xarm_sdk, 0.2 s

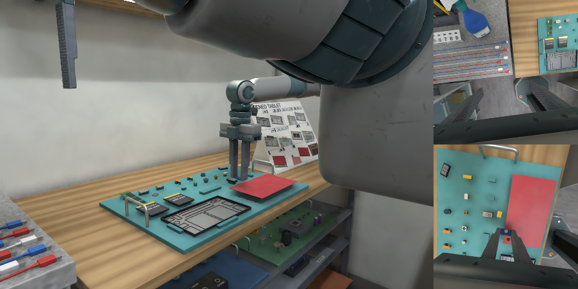R 511 -233 64, 1 0 -100, -100 3 -1, 30. L 439 366 350, 0 0 -100, 0 -100 0, 128. Base. Camera -35 497 345, 65 -74 -20, -75 -66 0
right.set_servo_cartesian([511.2, -233.1, 64.1, -179.7, -0.2, -91.7])
right.set_gripper_position(197)
left.set_servo_cartesian([438.5, 365.9, 349.8, -180.0, 0.1, 0.1])
left.set_gripper_position(850)
base.move(0.0, 0.0, 0.0)

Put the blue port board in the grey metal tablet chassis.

right.set_servo_cartesian([483.9, -167.1, 59.3, -180.0, 0.1, -91.6])
right.set_gripper_position(188)
left.set_servo_cartesian([439.1, 365.9, 349.7, -180.0, 0.1, 0.1])
base.move(0.2, 0.1, 0.0)
